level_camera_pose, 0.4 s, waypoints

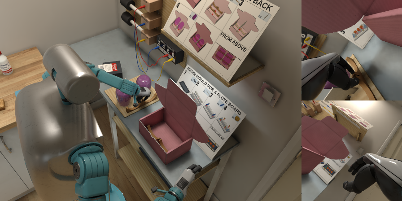R 207 1068 539, 53 64 55, 45 -77 46, 32, tips 15 23 124, 21 70 125, 4 70 125. L -27 1153 1034, -13 97 20, -83 0 -57, 5, tips 15 -32 124, 16 -62 125, 6 -44 65. Base. Camera 1204, 1 74 67, 100 -2 0
R552767385553564555545423546032t500500500i500500500m500500500 L493788509487597520417500443005t500500500i500500500m500500500 B500500500

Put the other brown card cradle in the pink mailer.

L493781508487597520417500444000t501488496i502512496m500499497
